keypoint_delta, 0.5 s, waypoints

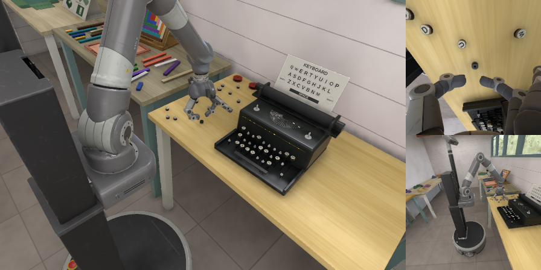R 34 739 937, 8 99 -14, 88 0 48, 27, tips 0 -27 158, 30 124 157, 0 23 160, -30 125 157. Base. Camera 784, 3 67 74, 100 -5 0

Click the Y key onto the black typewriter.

R485515533537488466519485452t500505497i500498502m500490496r500499501 B500500500
